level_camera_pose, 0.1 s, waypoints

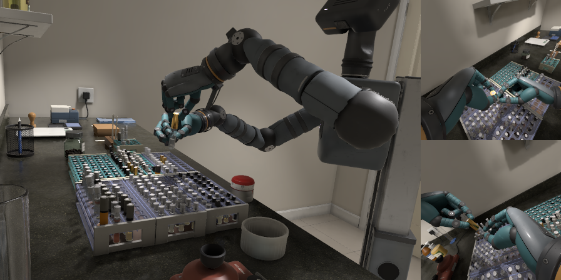R -77 160 768, 0 32 -95, -99 -14 -5, 0, tips 18 38 123, 28 53 125, 5 53 123, -10 42 56, -22 42 51. L -68 101 740, -14 87 47, 99 14 4, 1, tips 15 -35 124, 16 -57 125, 7 -45 63, -10 -43 56, -21 -42 51. Camera 332, 2 20 98, 100 -8 0
R481540442500532405401486495000t500500500i500500500m500500500r500500500l500500500 L483525435486587547599514504001t500500500i500500500m500500500r500500500l500500500

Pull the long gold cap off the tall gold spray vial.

R481541442500534406401486495000t501529486i492483493m500488494 L483523434485588545599514505000t504469486i507531483r500499500
